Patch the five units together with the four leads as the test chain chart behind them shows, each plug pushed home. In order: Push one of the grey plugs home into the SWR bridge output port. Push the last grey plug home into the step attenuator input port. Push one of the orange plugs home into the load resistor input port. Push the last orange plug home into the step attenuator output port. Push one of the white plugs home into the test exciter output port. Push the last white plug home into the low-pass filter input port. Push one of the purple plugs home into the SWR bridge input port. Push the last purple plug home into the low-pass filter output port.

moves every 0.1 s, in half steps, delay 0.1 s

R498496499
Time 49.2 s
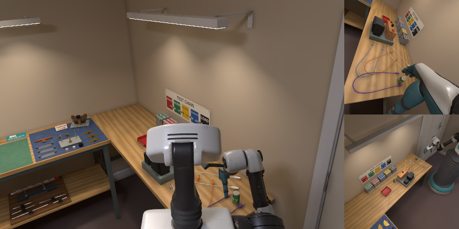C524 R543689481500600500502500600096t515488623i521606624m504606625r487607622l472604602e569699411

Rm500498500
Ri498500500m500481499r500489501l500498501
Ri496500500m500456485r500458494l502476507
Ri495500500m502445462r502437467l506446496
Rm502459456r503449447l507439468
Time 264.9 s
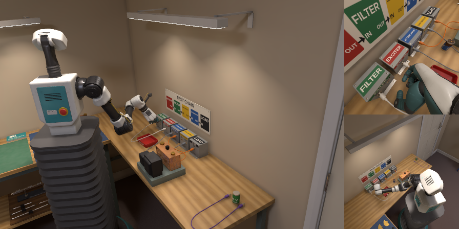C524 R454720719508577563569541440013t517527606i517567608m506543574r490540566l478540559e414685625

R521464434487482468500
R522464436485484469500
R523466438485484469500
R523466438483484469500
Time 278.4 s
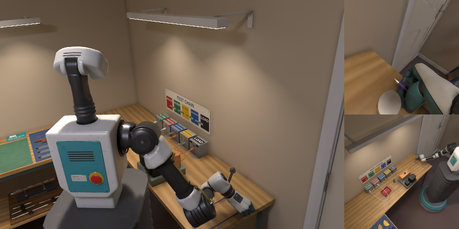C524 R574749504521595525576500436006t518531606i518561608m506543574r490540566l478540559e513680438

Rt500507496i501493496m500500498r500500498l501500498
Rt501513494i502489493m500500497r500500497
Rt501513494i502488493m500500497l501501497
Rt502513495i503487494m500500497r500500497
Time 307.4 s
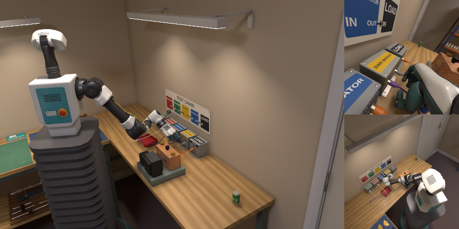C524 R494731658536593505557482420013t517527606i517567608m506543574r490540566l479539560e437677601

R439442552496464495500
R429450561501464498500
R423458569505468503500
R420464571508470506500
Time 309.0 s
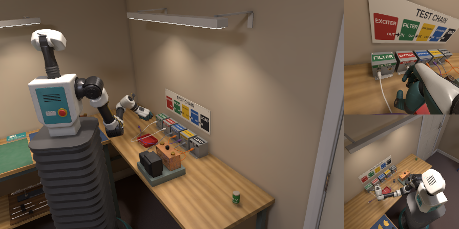C524 R439717718503594535599501487013t517527606i517567608m506543574r490540566l479539560e400687624

R442536582500464500500
R444546577499462498500
R450558567497462497500
R457568555497462497500
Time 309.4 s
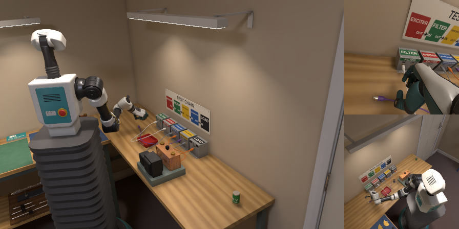C524 R427726734495594534599501512013t517527606i517567608m506543574r490540566l479539560e393684634

R466570542495464497500
R476564527495468497500
R489540513498480499500
R496516501
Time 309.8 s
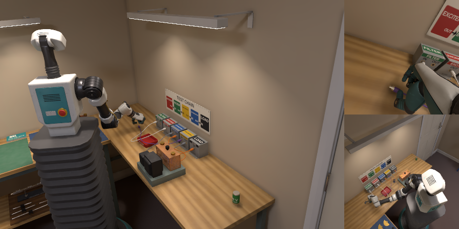C524 R421738742490595529594500533013t517527606i517567608m506543574r490540566l479539560e390681640

hold
hold
hold
hold
R501496498
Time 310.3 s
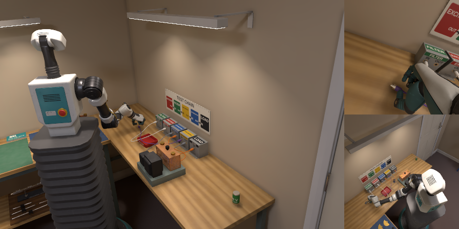C524 R420740742489595529593500536013t517527606i517567608m506543574r490540566l479539560e390680641

hold
hold
hold
R497516497500504500500
R496534495500508500500
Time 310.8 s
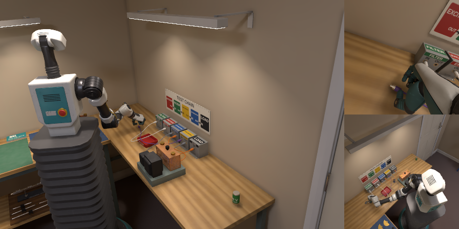C524 R421740742489595529593500536013t517527606i517567608m506543574r490540566l479539560e390680641

R496538495500508500500
R497528497
R498518499
R499512498
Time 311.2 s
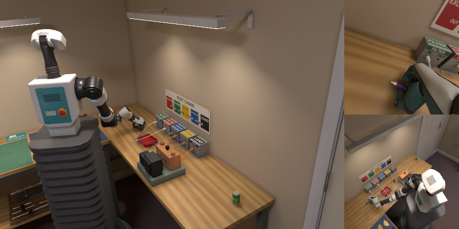C524 R420747742490595529595500532013t517527606i517567608m506543574r490540566l479539560e390679643

R499504498
hold
hold
Rt500505500i500495500
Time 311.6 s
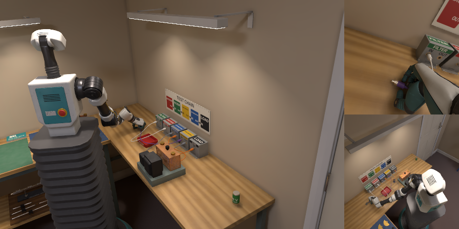C524 R420749742490595529595500532013t518527606i517567608m506543574r490540566l479539560e390678644

hold
hold
Ri501495500
hold
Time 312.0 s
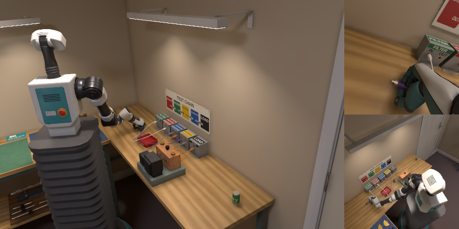C524 R420749742490595529595500532007t518532606i518563608m506543574r490540566l479539560e390678644

Rt500501500i501495500
Rt499502500i500495500
Rt500500499i500498499
Rt500506497i501494496m500500498r500500498l500500498
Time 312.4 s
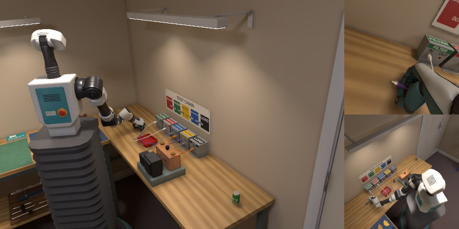C524 R421749742490595529595500532004t518532606i518559608m506543574r490540566l479539560e390678644

Rt501512494i502489493m500500497r500500497
Rm500500497l501500497
Rt501506498i501494498m500500497r500500497
Rt501503499i501496499m500500497r500500497l501500497
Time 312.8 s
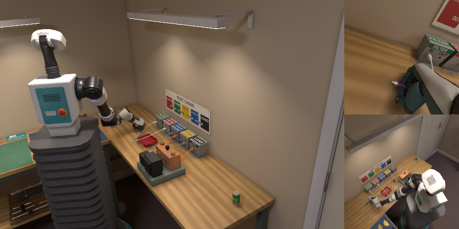C524 R420749742490595529595500532001t518534605i519558606m506543571r490540564l479539558e390678644

R499490498t501504498i501495498m500500497r500500497
R499482498t500506497i501493497m500500497r500500497l500500498
R498466499t500505497i501494496m500500497r500500497l500500498
R498458499t500503498i501495497m500500497l500500498
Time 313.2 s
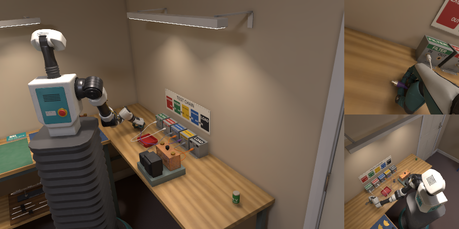C524 R421747742490595529595500532002t518534605i518558607m506543567r491540560l479539554e390679643

R498468499m500500497r500501498l500501498
Rm500501498
Rm500501498r499501498l500501499
hold
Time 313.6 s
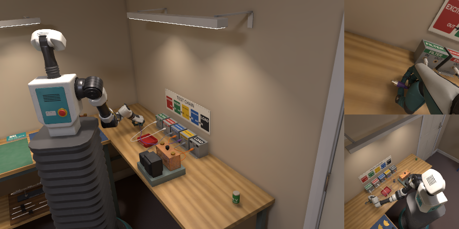C524 R420743742490595529595500532002t518534605i518559607m506544564r491541558l479540552e390680642

hold
R502478491503514503500m500501500r500502499l500501499
R507458486505528509500
R509450481506534513500
R513450480506536513500t500504498i501494497
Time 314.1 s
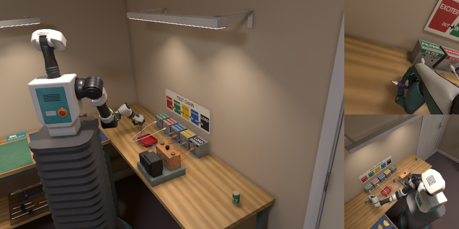C524 R421739741490594531597503523003t518534605i518559607m506545563r490542556l478542551e390680641

R517454477504536514500t500503498i501495497
R518454476504536514500t500505498i501493497
R522460473504536514500t500504498i501494497m500500499
R526464472506538513500t500503498i501495497
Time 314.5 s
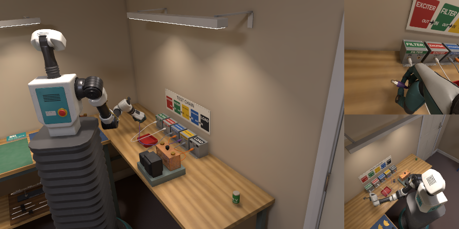C524 R425731737490592537599511500003t518534605i518559607m506545563r490543556l478542551e391681639

R531468471503538512500
R535472470503536510500
R537478469503536510500
R541484468501536510500
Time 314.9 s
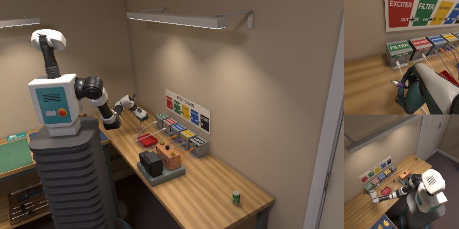C524 R431725732492590542595520475003t518534605i518559607m506545562r490543556l478542551e395681639

R544490470501538510500
R544496471503538510500
R545504473503538510500
R545512475503536510500
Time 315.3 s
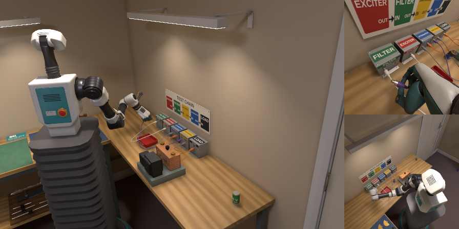C524 R439723727496590544585526455003t518534605i518559607m506545562r490543556l478542551e401681639

R541520483505536511500
R538528488508536512500
R534536495508534514500
R529542498511532516500
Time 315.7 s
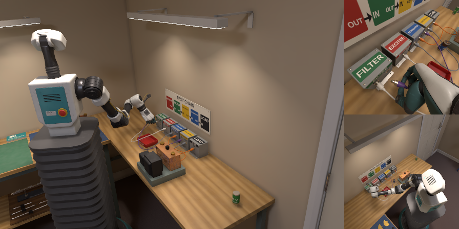C524 R449727723502588548567535434003t518534605i518559607m506545562r490543556l478542551e407678640

R521540502511530516500t500504498i501494497
R515536502510526514500t500505497i501492496
R509518502506516509500t501507497i502491496
Rt501506497i502492496
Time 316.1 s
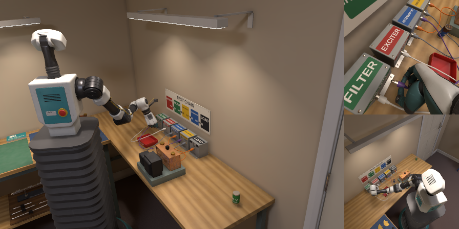C524 R454736724503585553548545425003t518534605i518559607m506545562r490543556l478542551e410675643

Rt500503499i501495498
hold
R497496497i500495497
R499496498500502500500
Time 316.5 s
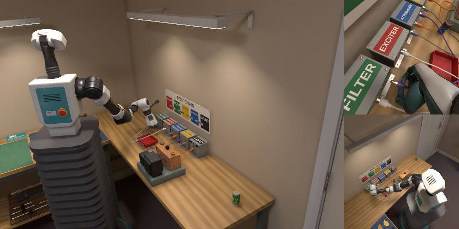C524 R454737724503584554545547424003t518534605i519559607m506545562r490543556l478542551e411675643

R504496501499506502500
R507494504499506502500
R507494504
R505496503
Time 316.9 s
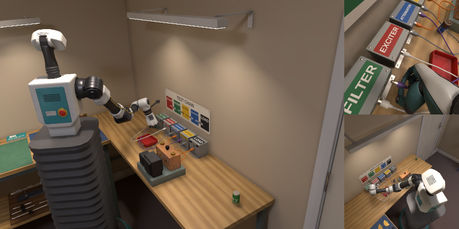C524 R456737724504585553542547423003t518534606i518559607m506545562r490543556l478542551e411673645

R505496503
R504496501
R504496501
R502496501
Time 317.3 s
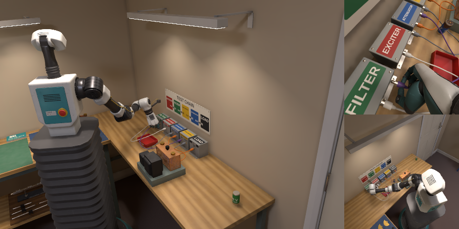C524 R457737725504585553542547422003t518534606i518559607m506545562r490543556l478542551e411672647

R502496501
hold
hold
Rt501504498i501494497
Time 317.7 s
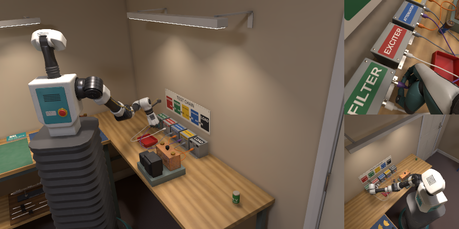C524 R458737726504585553542547422003t517534606i518559607m506545562r490543556l478542551e411671648

Rt501506497i501492496
Rt502507496i502491495
R500496500t502511494i503488493m500500501
R505494505499504502500t503518489i504482488r500500501
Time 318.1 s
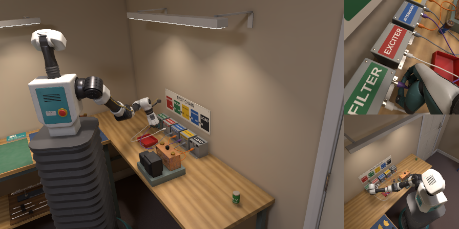C524 R458737726504585553542547422002t517534605i518559607m506545562r490543556l478542551e411671648

R510490508499508504500t503521487i503479485
R514484513499510504500t503522487i501477484
R515486510499510502500t504522487r500500499
R520486513499508502500i505477485
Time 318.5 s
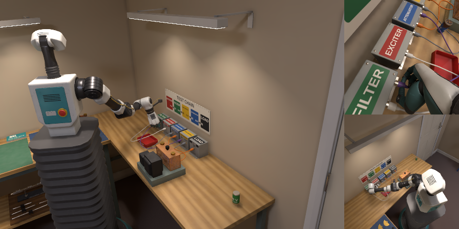C524 R459737727504585552538547420001t516536604i519558606m506545563r490543557l478542551e412667652

R522486513499506502500
R518484514500502500500
R511484509
R508486508503498497500
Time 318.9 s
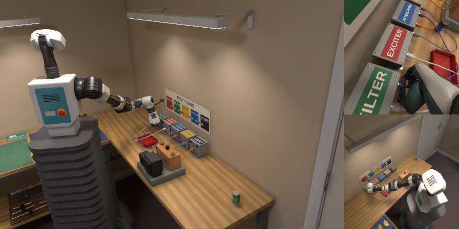C524 R460737727504587550533546417000t515537604i518559607m506545563r490543556l478542551e412661657

hold
hold
hold
R505492503505490495500
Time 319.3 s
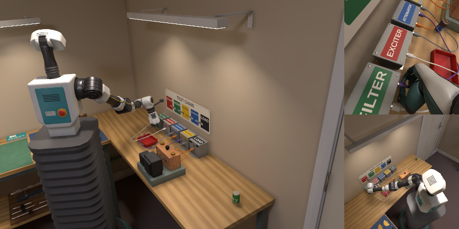C524 R460737727505586551533546418000t515537605i518559607m506545563r490543556l478542551e412663656

R499496498506482490500t504517490i504481488
R499496496504484493500t501506497i501493497
Rt499499500i500501500
Rt499497501i500503500
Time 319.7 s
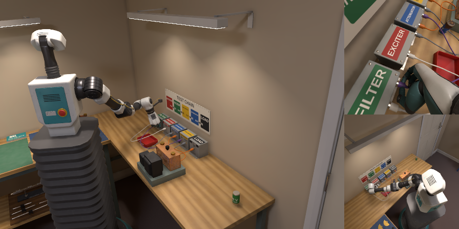C524 R460737727504585553541547422001t516536605i518559608m506545563r490543556l478542551e412668651

R498496501t499495501i499504500
Rt501493502i499505500m500499505r500500503l500499504
Rt502496500m500500506r500499504l500499503
Ri500502500m500500506r500498507l501498506
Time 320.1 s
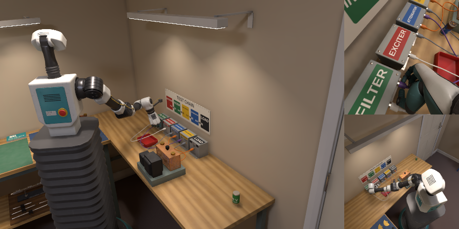C524 R460737728504585553542547422009t515531606i518564608m506545564r490543556l478541551e412668651

R496496495t502500500m500500505r500499504l500499503
R489496491501498498500m500499505r499501504l500500503
R480496487501496498500r500500502l500500502
R475496484501496498500i500499500r500500502
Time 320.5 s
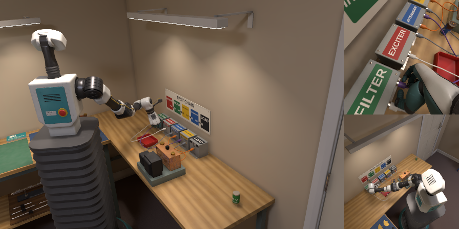C524 R459737727504584553543547423011t517529606i518566608m506544572r490541563l478540557e412669650

R475494484501496498500m500500501
Rr500499501l501500501
R492498494r500499501
Rr500499501
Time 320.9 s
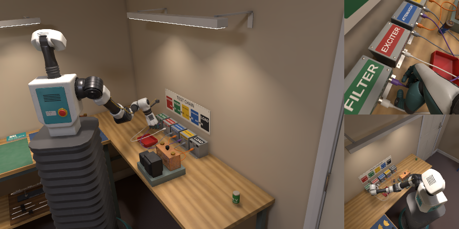C524 R455737725504584554545547424011t517529607i518565608m506544574r490541565l478540558e411674644

hold
hold
R501494498
R503492497t500505500i500495500
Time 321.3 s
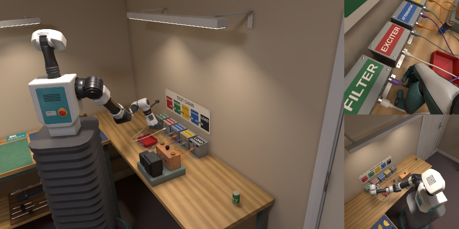C524 R455737725504584554545547424010t517529607i518565608m506544574r490540566l479540559e410674644

R503494497
Ri501494500
R499496498i501494500
Rt500501500i501494500
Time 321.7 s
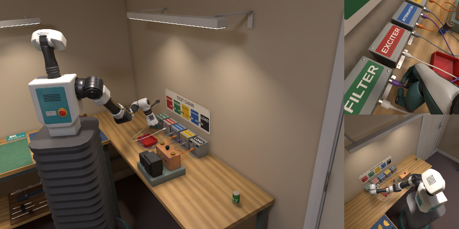C524 R456737724504584554545547424003t517533607i518560608m506544574r490540566l479540559e411674644

Rt500502500i500494500
Rt500503499i500499499
Rt500503500i500500499
Rt500503500
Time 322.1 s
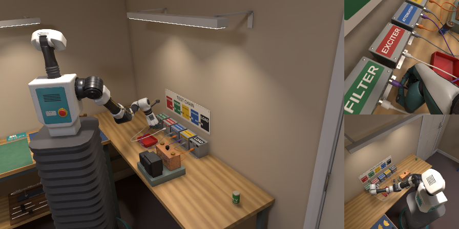C524 R456737724504584554545547424000t517536606i519556608m506544574r490540566l479540559e411674644

Rt500501500
Rt501504497i501494497m500500499r500500499
Rt501509494i502489494m500500497r500500497l500500498
Rt502513492i503486492
Rm500500497r500500497l501500497
Rm500500497r500500497
Rm500500497l501500498
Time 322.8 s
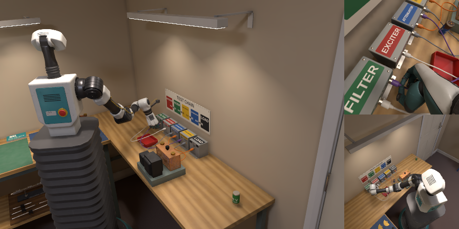C524 R456737724504584554545547424000t518538606i519553607m506544571r490540563l479540557e411674644

Ri503487492m500500497r500500497l500500498
Rm500500497l500500498
hold
Rt502513492m500500497r500501498l500501498
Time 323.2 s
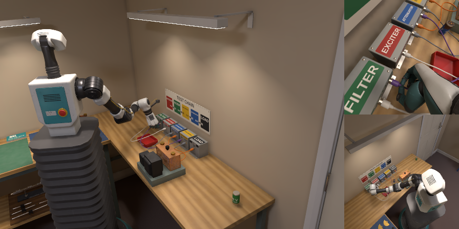C524 R456737724504584554545547424000t518538606i519553607m506544567r490540559l479540554e411674644

R498494499
hold
Rm500501498r499501499l500501499
hold
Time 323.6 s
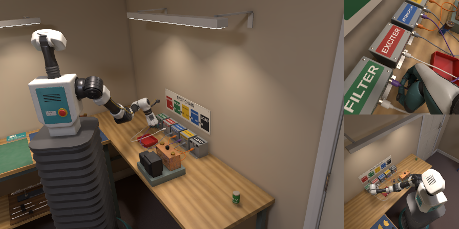C524 R456737724504584554545547424000t518538606i519553607m506544564r491541558l479541552e411674644

hold
R500496500r500501499
R505496503500502500500
R507494504499504502500
R512492507499506502500
R517488510499508502500
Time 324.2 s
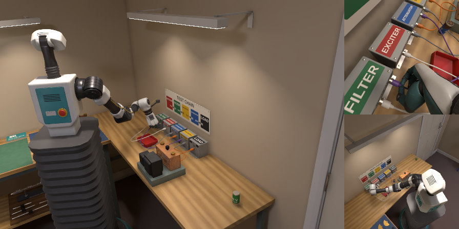C524 R456737725504584553544547423000t518538606i519553607m506545563r490542556l478542552e411673646

R522486513499508502500
R522484513501506502500
R524484512
R522484513
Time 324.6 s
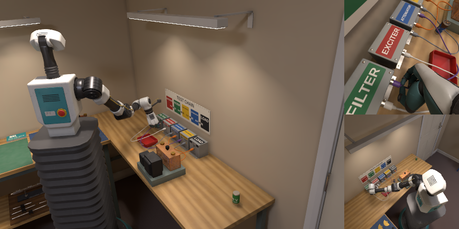C524 R457737725504586552539546420000t515539605i519554608m506545563r490542556l478542552e411670649

hold
hold
R515488508503496495500
R507490504503494495500
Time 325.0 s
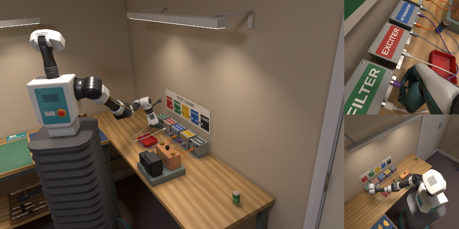C524 R457737725504586552538547420000t514539605i519554608m506545563r490542556l478542552e412669650

R502494499505490495500
R495498495505490495500
R493496496503492495500
R493496496t504513493r500501499l500500499
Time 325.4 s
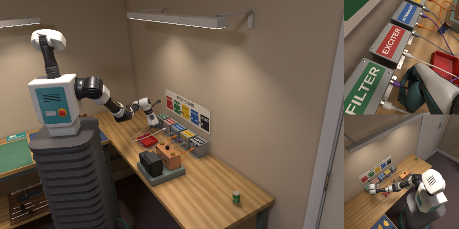C524 R457737725504584554544547423000t515539606i519554608m506545563r490542556l478542552e411673645

Rt503508496i502493495m500500503r500500501l500500501
Rt502498499i500504498m500499506r500499504l501499504
Rt501490502i498511500m500499510r500498509l500499505
Rt500488502i498512500m500499508l500499504
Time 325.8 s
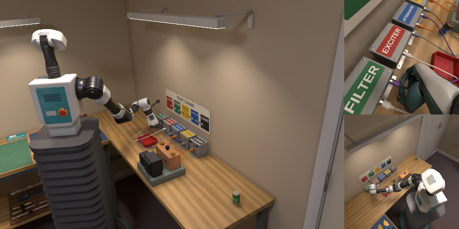C524 R456737725504584554545547424000t517538606i520555608m506544565r490542558l478541553e411674644

Ri498510501m500500506
Rt500497499i499503500m500500502r500500502l500500502
Rt500500499m500500501
Ri500499500r500500501
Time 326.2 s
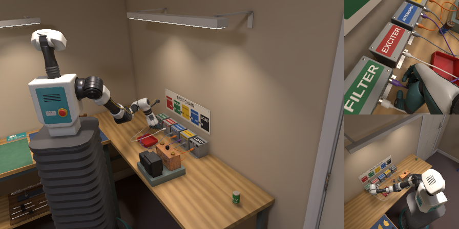C524 R456737725504584554545547424013t517527607i517567608m506544574r490540565l478540557e411674644

Rl500500501
hold
Rl501499502
hold
Rl501499501
R495484495t499491501i499508500
R490464494501498498500
R483442490503496495500t499493500
